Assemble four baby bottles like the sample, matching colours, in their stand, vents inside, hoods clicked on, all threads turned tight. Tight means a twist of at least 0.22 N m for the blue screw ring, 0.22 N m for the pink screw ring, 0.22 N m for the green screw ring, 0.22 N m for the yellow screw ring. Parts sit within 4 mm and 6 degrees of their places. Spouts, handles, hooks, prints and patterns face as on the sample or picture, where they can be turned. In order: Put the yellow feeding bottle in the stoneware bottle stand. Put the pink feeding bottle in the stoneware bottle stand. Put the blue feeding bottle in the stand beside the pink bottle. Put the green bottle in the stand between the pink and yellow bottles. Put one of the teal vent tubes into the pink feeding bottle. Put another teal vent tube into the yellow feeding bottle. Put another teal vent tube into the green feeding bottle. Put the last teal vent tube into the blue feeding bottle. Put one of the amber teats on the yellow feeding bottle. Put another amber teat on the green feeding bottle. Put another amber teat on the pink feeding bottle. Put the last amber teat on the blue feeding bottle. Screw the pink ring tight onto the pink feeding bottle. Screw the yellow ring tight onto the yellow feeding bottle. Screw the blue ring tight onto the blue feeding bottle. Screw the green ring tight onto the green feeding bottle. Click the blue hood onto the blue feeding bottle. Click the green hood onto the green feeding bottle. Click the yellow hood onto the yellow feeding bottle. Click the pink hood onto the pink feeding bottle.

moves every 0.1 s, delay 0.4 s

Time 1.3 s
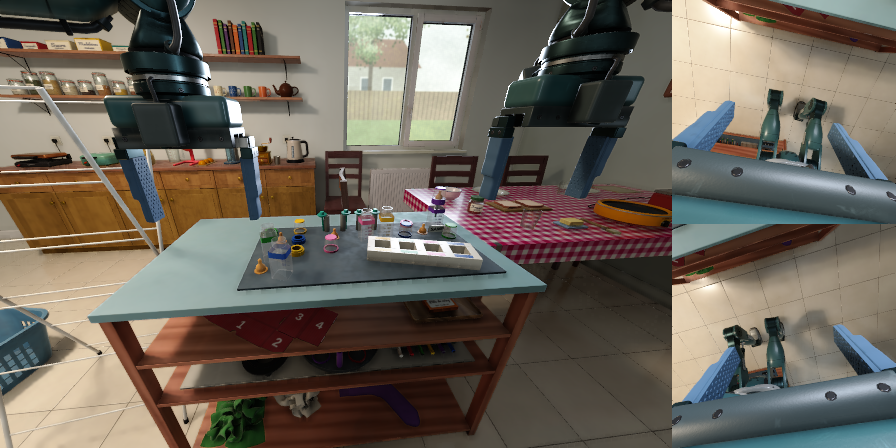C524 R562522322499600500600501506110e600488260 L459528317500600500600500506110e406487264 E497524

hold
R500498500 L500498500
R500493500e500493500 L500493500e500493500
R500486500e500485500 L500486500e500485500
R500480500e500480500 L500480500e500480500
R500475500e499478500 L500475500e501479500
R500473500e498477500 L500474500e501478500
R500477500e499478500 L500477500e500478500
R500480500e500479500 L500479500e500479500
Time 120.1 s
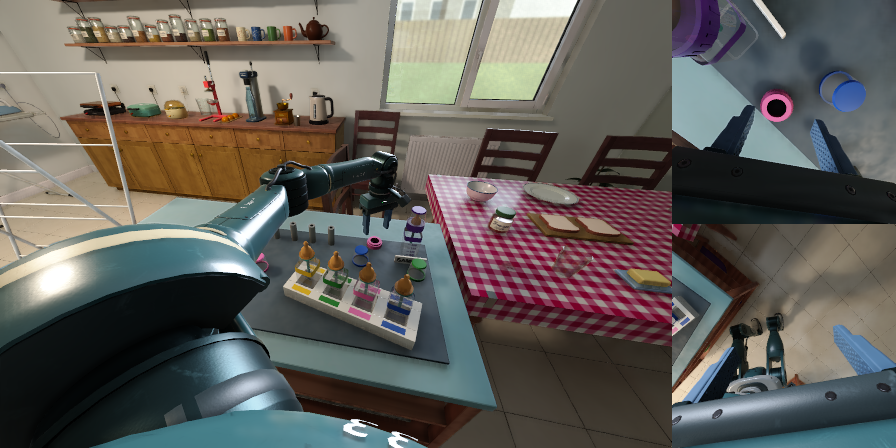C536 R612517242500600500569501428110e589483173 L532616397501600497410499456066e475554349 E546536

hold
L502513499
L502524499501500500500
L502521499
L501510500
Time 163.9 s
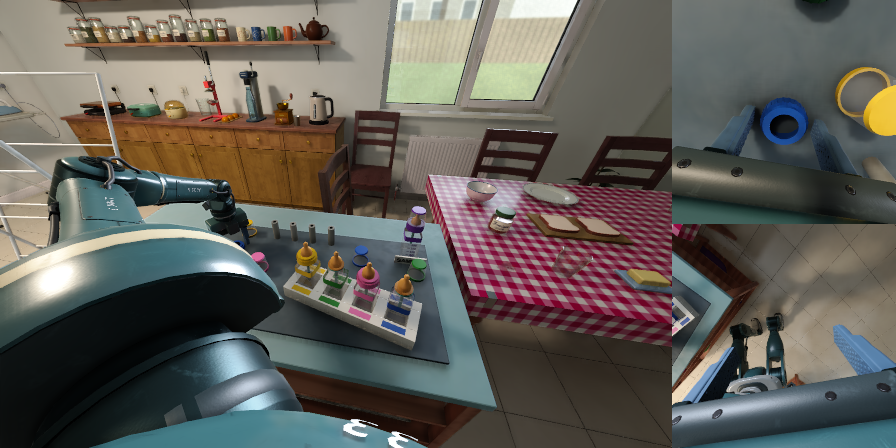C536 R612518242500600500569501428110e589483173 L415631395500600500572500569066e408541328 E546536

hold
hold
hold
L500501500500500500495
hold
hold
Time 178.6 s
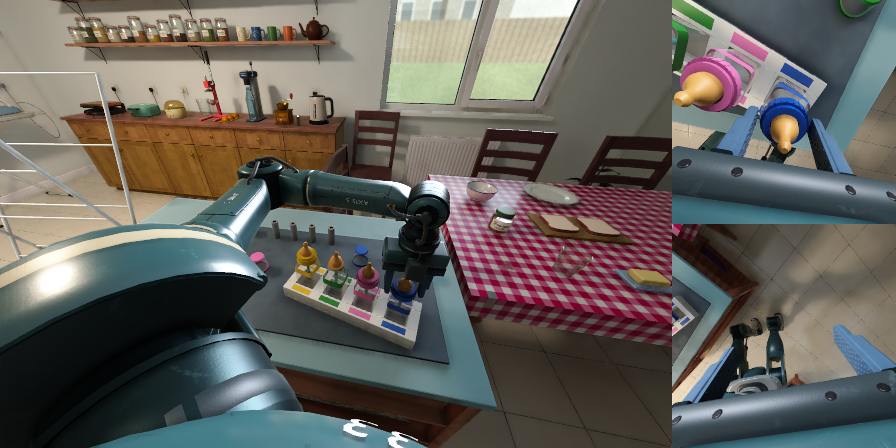C536 R612517242500600500569501428110e589483173 L536603327500600500600500505059e464550351 E546536

L500500500500444499500
L500500500500444499500e499499500
L500500500500443500500
L500500500500443500500
L500500500500444500500
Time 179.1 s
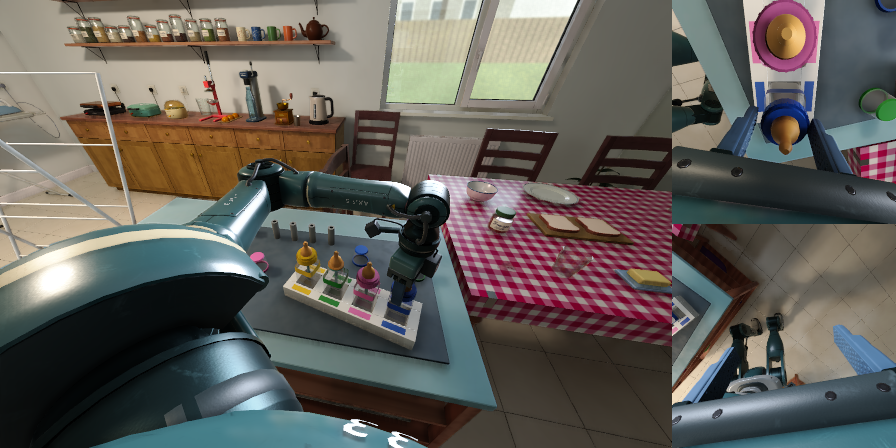C536 R612517242500600500569501428110e589483173 L536603327500600500555500584059e464551351 E546536

L500500500500444500500
L500500500501451500487
L500500500501488500500
L500500500500528500500
L500500500500548500500e498494501
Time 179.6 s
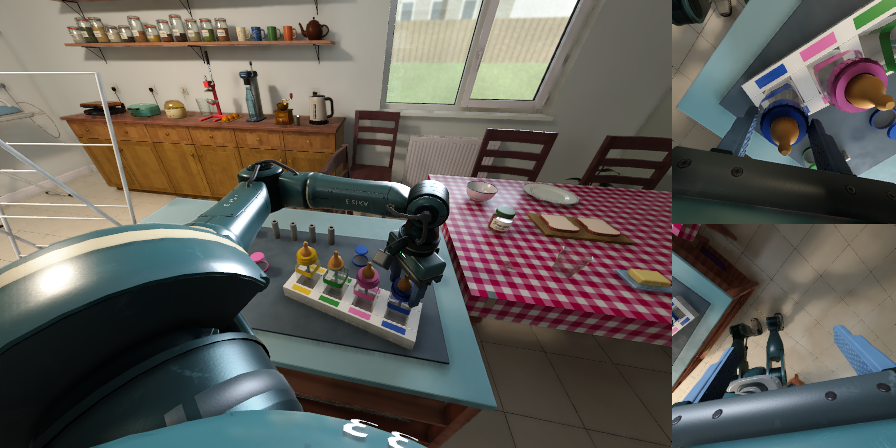C536 R612517242500600500569501428110e589483173 L536603327500600500446500584059e464552351 E546536

L500500500500551500500
L500500500500551501496
L500500500500552501500
L500501500500552501500
L500501500499551500500
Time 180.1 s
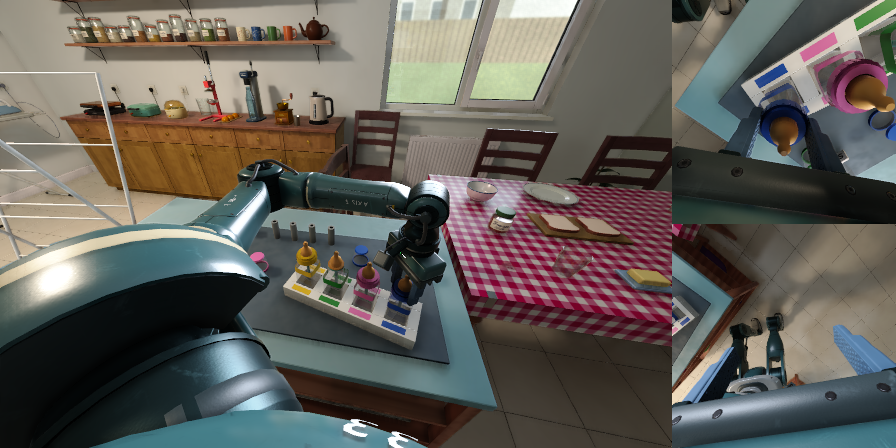C536 R612517242500600500569501428110e589483173 L536603327500600500473500596050e464551351 E546536

L500501500499551501500
L500501499500552501500
L500501499500552501500
L500501499500551501500e499496501
L499501500500551501500
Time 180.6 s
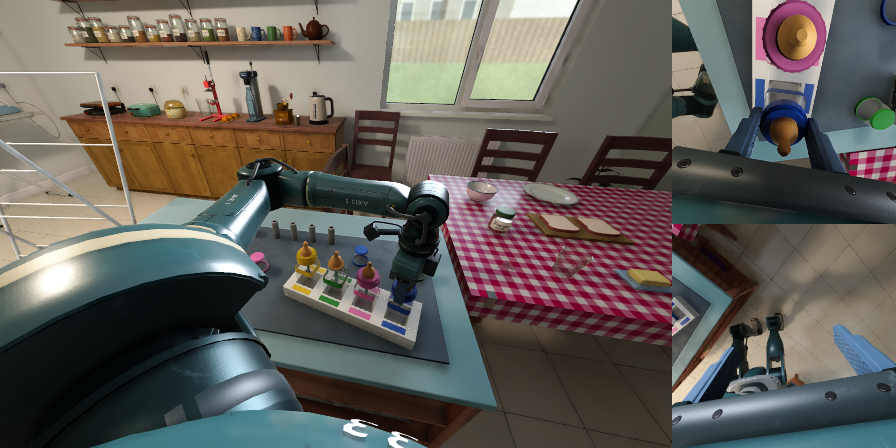C536 R612517242500600500569501428110e589483173 L536603327500600500562500578050e464551351 E546536

L499501500499552501500
L499501500500552501500
L500501499500553501500
L500501500500553501500
L500500500500550501494
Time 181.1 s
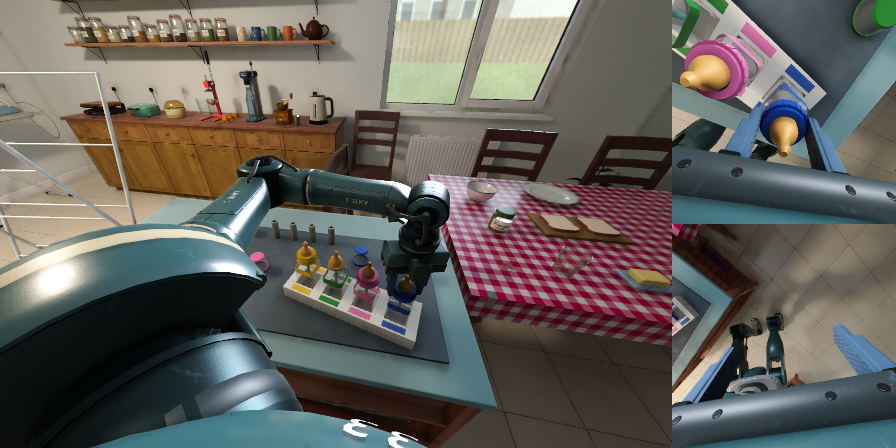C536 R612517242500600500569501428110e589483173 L536603327501600500600499496050e464549351 E546536

L500500501500538500500
L500500500500523500500
L500500500500512500500
hold
hold
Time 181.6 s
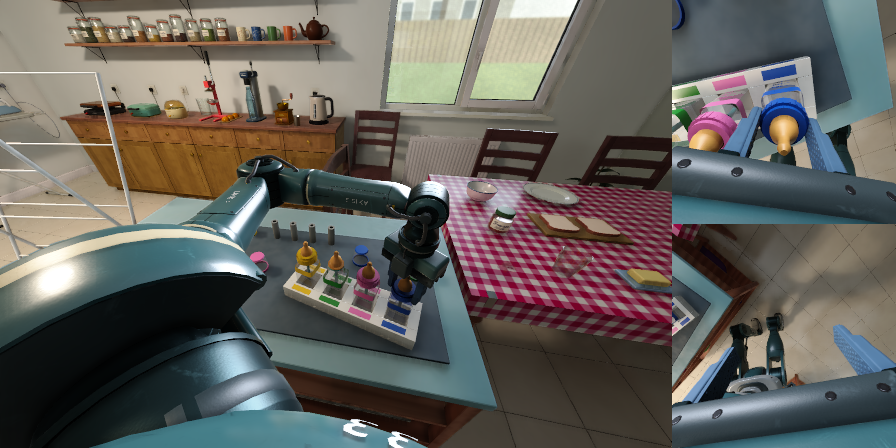C536 R612517242500600500569501428110e589483173 L536603327500600500555500417051e464549351 E546536

hold
hold
L500500500500508500500e501496500
L500500500500515500500
L500500500500512500500
hold
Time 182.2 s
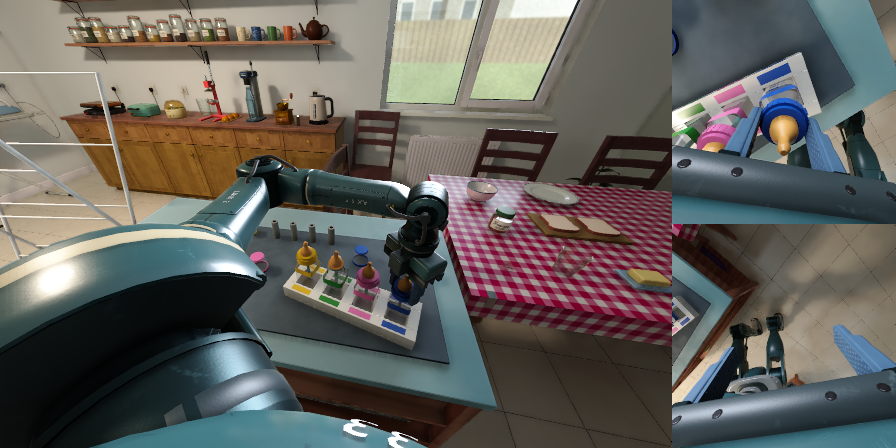C536 R612517242500600500569501428110e589483173 L536603327500600500547500412050e464549351 E546536

hold
L500500499500502500511
hold
hold
hold
L500498501
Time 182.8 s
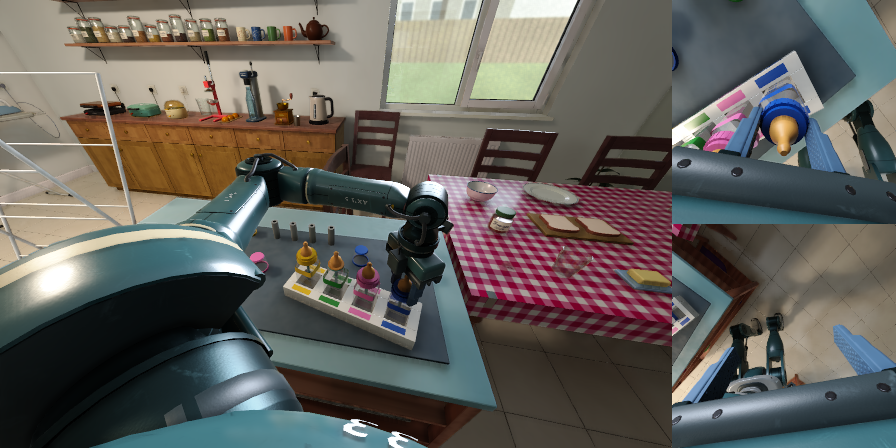C536 R612517242500600500569501428110e589483173 L536603327501600500535499406050e464549351 E546536

L500489500
L500477500
L500465500
L500458500
L500462500
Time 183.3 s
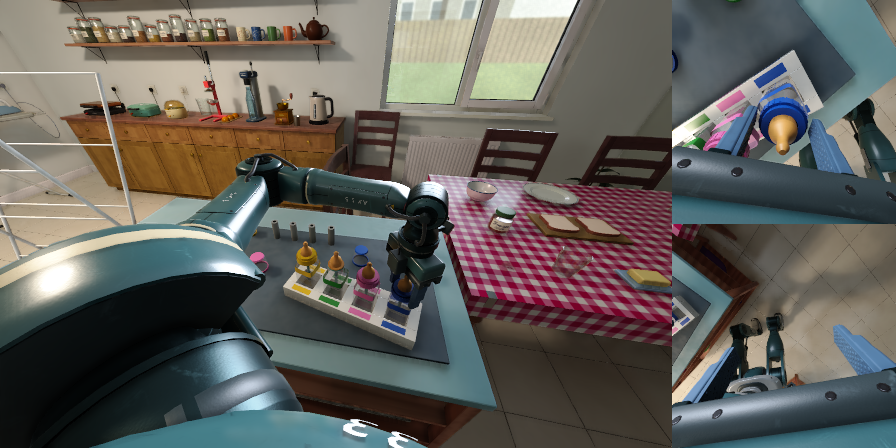C536 R612517242500600500569501428110e589483173 L536602327500600500534499406061e464548351 E546536

L500472500
L500485500
hold
hold
hold
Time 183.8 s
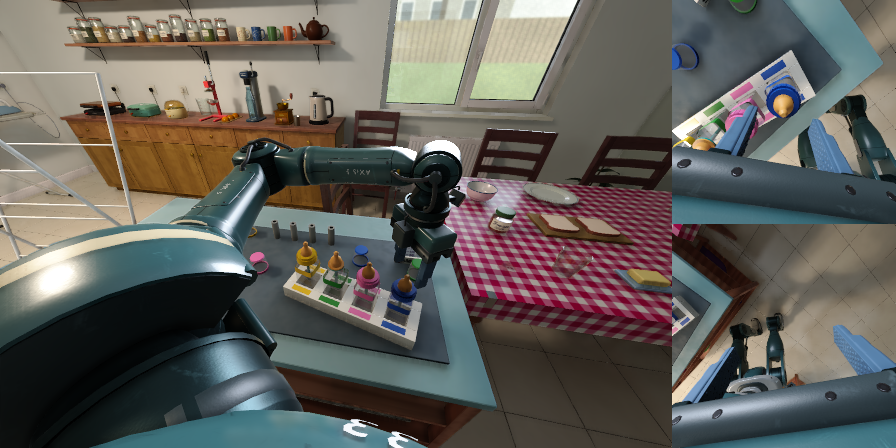C536 R612517242500600500569501428110e589483173 L536586327501600500534500406061e465542351 E546536

hold
B499501499
B495504492
B488511478
B479519461
B472526447
B467531437
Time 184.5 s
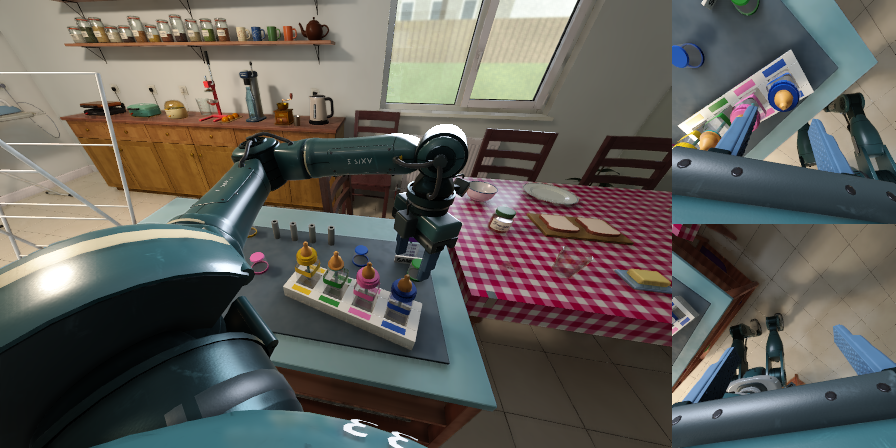C536 R612517242500600500569501428110e589483173 L536582327500600500534500406061e465540351 E546536

B464534432
B463535430
B465533433
B469529440
B475524451
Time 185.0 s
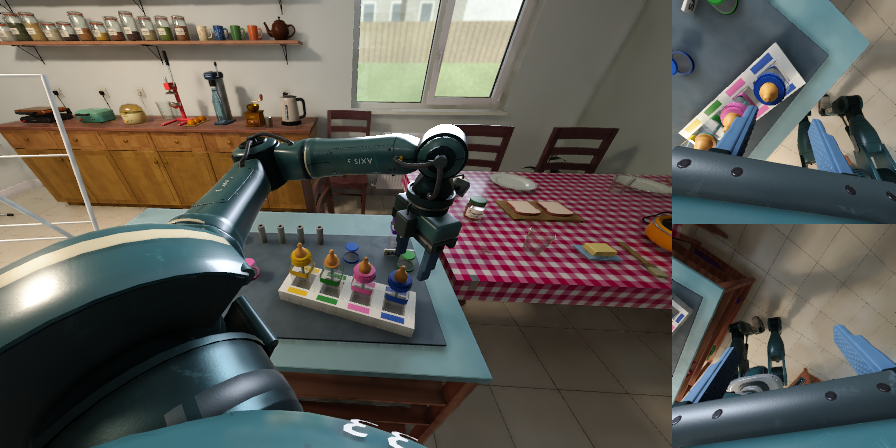C536 R612517242500600501569501428110e585483170 L536582327500600500534500406061e466540352 E546536

B482517465
B490509481
hold
hold
hold
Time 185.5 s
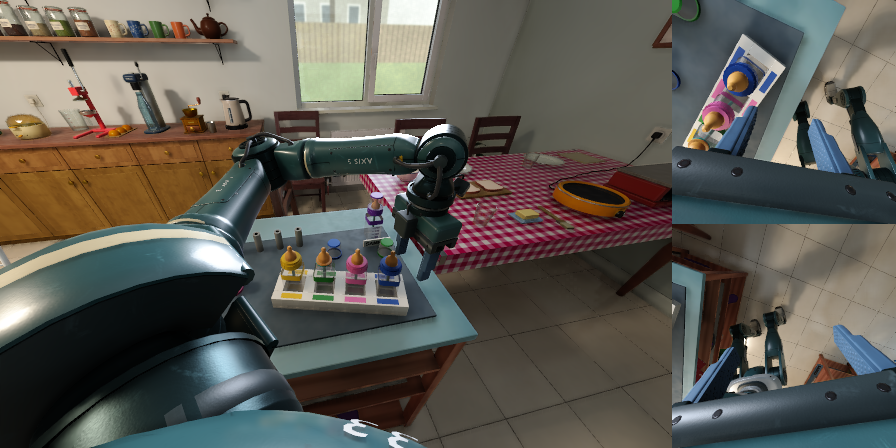C536 R612517242500600501569501428110e590483173 L536582327501600500534500406061e465540351 E546536

hold
hold
hold
hold
L487497503500495500506
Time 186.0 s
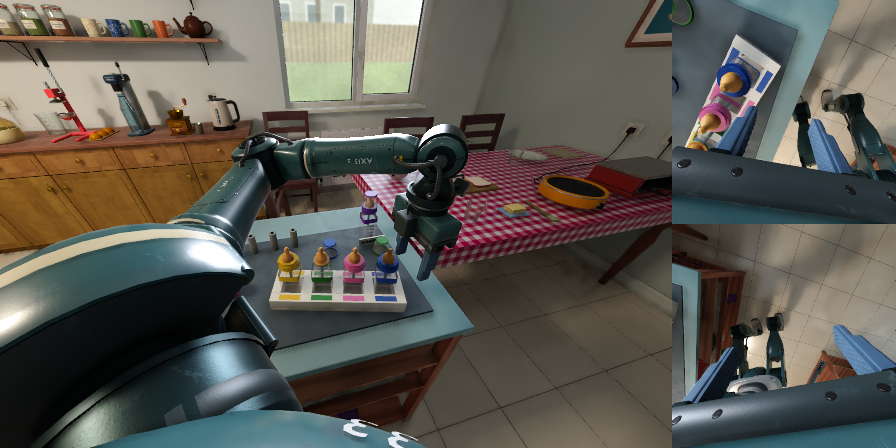C536 R612517242500600500569501428110e589483173 L536582327500600500534500406061e465540351 E546536

L473495507500490500500
L459496510500485500500
L452500512500483500500
L448503513500482500500
L448504513500481500500
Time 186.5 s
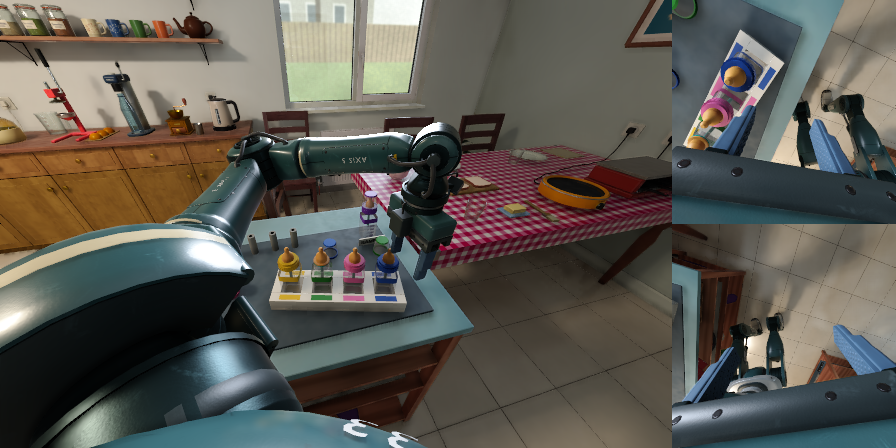C536 R612518242500600500569501428110e589483173 L532581328500600500538500408067e463540351 E546536

L448504513500481500500
L448504513499481501500
L447505513499481501500
L448505513500482501500
L448505513500482500500
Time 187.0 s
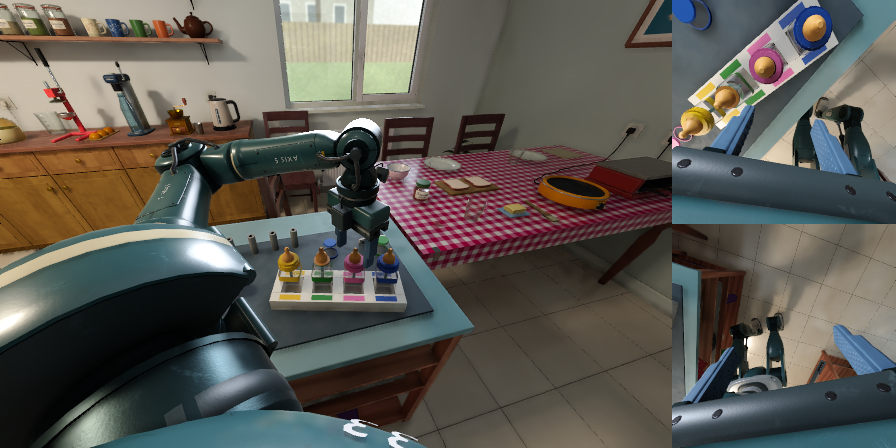C536 R612517242500600501569501428110e589483173 L503582335501600500568499427067e429541343 E546536

L448505513500481500500e458500457
L448505513500481501500e465501457
L448504513500482501500e471502458
L448505513500482500500
L448505513500481500500
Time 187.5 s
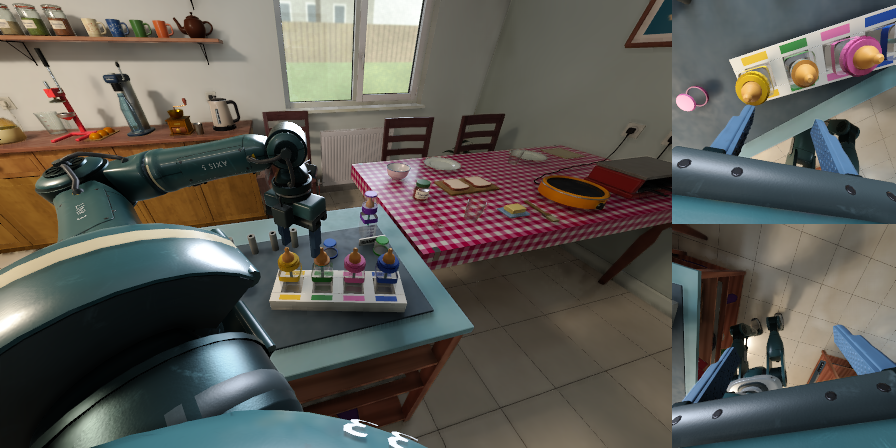C536 R612517242500600501569501428110e589483173 L475584343501600500589499455067e403541323 E546536

L448505513500481501500
L448505513500481501500e489501470
L449505513500482500500e492502474
L449504513500482500500e494501478
L448504513500481500500e496501483
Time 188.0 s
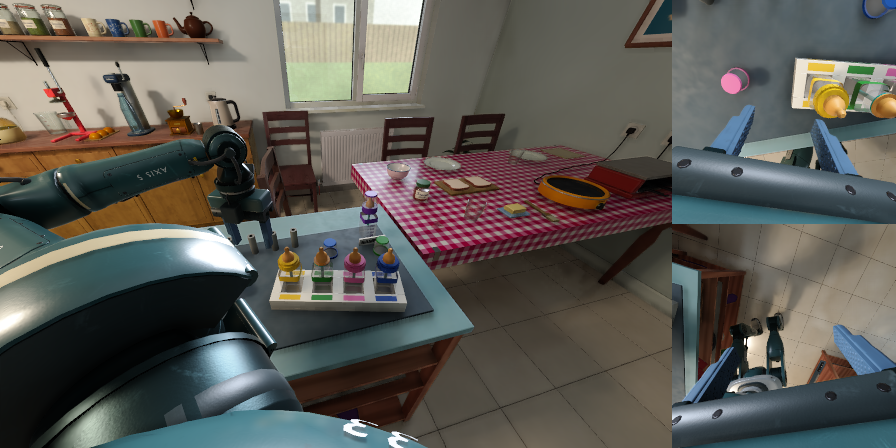C536 R612517242500600501569501428110e589483173 L450586349501600500599499485067e392541304 E546536

L448505513500481500500
L448505513500481501500
L449505513500482501500
L449504513500482500500e500500500
L448505513500481500500e500503503
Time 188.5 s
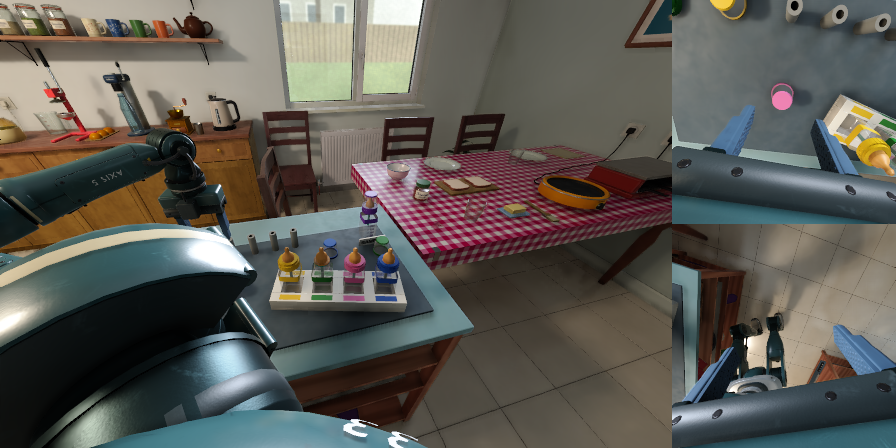C536 R612517242500600501569501428110e589483173 L419589357501600500597499523067e387542289 E546536

L449507513500481501500e501503507
L450509514500482501500
L451514513500482501500
L454521513500481500500
L459530512500481500500
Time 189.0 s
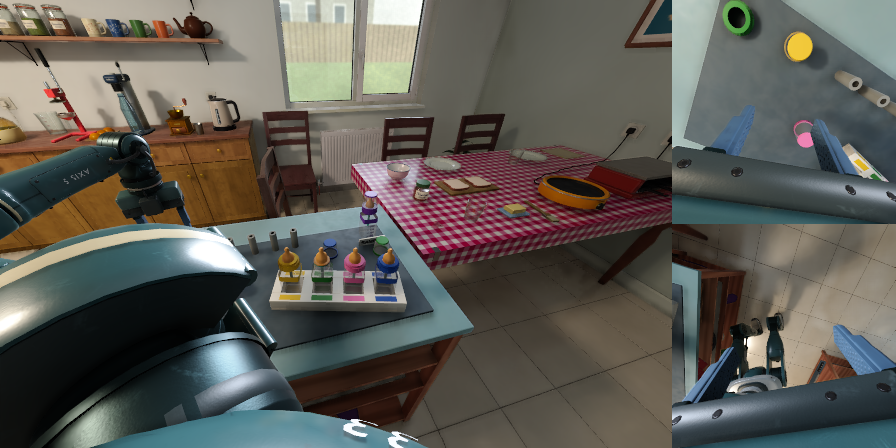C536 R612518242500600501569501428110e589484173 L394592364501600499585499552067e387542288 E546536

L465537511500482501500e508514520
L474544508500482501500
L483548507501482501500
L491543504501484501500
L497533503500488500500
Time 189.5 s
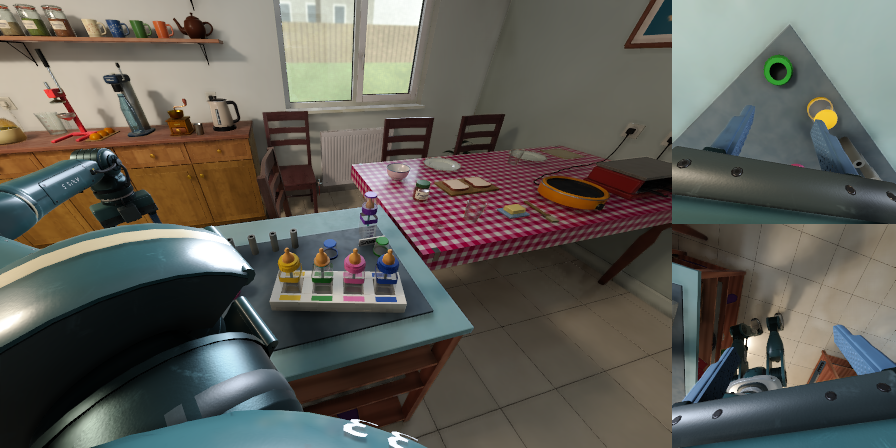C536 R612518242500600501569501428110e589484173 L369604370501600499562500578067e389543297 E546536

L500518501500494500500
L500506501
hold
hold
hold
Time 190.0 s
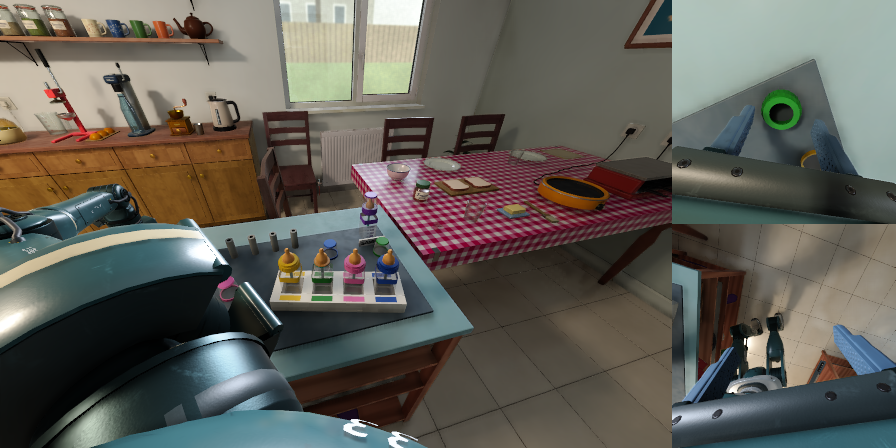C536 R612518242500600500569501428110e589484173 L362625372501600500538500592067e393552306 E546536

hold
L501500500
hold
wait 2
L501510498
L501519497
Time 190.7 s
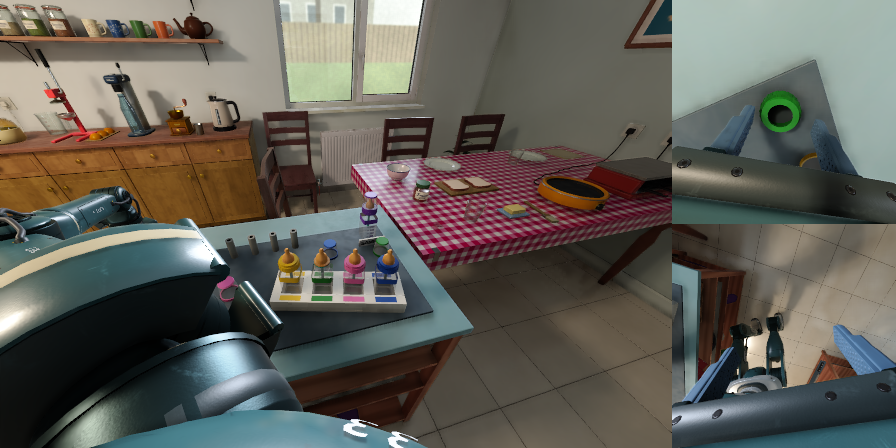C536 R612518242500600500569501428110e589484173 L362625372500600500538500592067e393552306 E546536

L500517498500499500500
L500509500
hold
hold
L500500500500500500480
L500501500
